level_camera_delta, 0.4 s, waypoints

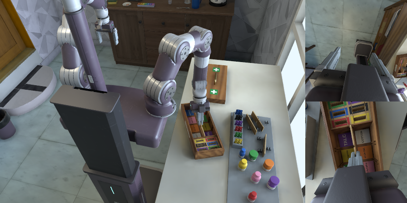R 191 989 784, 4 92 -39, -99 -1 -12, 3. L -311 707 1198, 0 100 0, 96 0 -28, 94. Base. Camera 1045, -5 72 69, 100 7 0

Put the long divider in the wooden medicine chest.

R500512500500500500497 L500500500 B500500500
